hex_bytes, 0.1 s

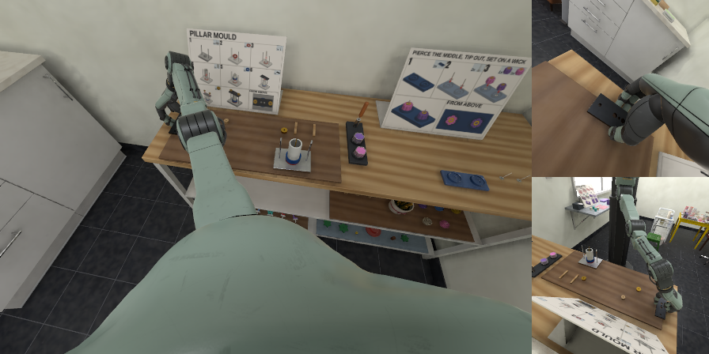R -386 604 652, 13 99 -2, -98 13 13, 45, tips 19 24 148, 31 89 150, 8 88 149, -13 51 68. Camera 629, 0 86 52, 100 0 0

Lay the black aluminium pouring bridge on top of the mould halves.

8007FD7E7800800800BD1800800800800800800800800800800800800
